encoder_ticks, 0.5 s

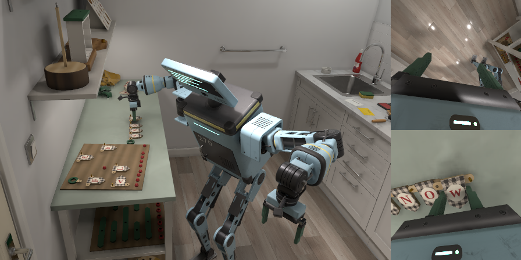R joints 111 133 -94 96 93 -82 -2, 81 -722 34, -1 0 -100, -57 -82 1, 47. L joints 17 114 12 85 114 -92 0, 428 579 214, 0 0 -100, 0 -100 0, 110. Torso joints 397. Base. Camera 1192 918 977, -64 -61 -47, -71 71 4
3316,3565,978,3145,3104,1119,2023,47,2238,3345,2181,3018,3339,1005,2054,110,397,0,0,2048

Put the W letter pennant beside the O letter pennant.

3318,3564,966,3149,3100,1129,2029,37,2237,3345,2181,3019,3339,1005,2054,110,397,0,0,2048
